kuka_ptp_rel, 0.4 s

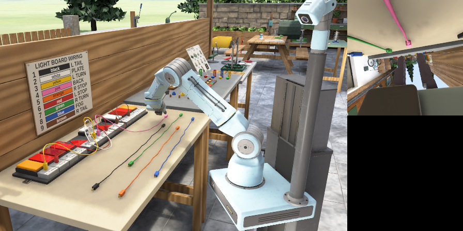R joints 35 46 -33 93 -54 39 -86, 282 -583 889, -44 -63 -64, 83 -56 -1, 22. Torso joints 427. Base. Camera 631 1047 1460, -23 -91 -33, -97 24 0

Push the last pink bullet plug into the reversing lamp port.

PTP_REL {A1 1.21, A2 1.12, A3 0.15, A4 -0.74, A5 0.13, A6 -1.13, A7 0.32}
